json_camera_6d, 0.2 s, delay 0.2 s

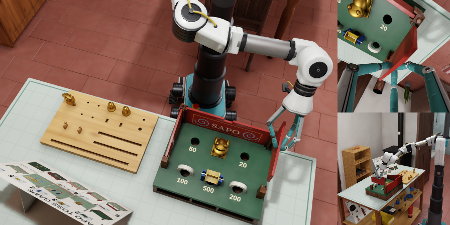R 354 108 1105, -15 82 55, 95 27 -15, 2, tips 0 -12 198, 3 4 198, -4 4 198. Base. Camera 1241, 2 -53 -85
{"arm": {"position": [0.354, 0.108, 1.105], "rotation": [0.268, -0.503, 0.821, 0.952, 0.268, -0.147], "gripper": 0.002, "thumb": [0.000, -0.012, 0.198], "index": [0.003, 0.004, 0.198], "middle": [-0.004, 0.004, 0.198]}, "base": [0.000, 0.000, 0.000]}

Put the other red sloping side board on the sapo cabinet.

{"arm": {"position": [0.353, 0.117, 1.121], "rotation": [0.268, -0.504, 0.821, 0.953, 0.267, -0.146], "gripper": 0.028, "thumb": [0.000, 0.010, 0.190], "index": [-0.023, -0.013, 0.183], "middle": [0.021, -0.013, 0.184]}, "base": [0.000, 0.000, 0.000]}
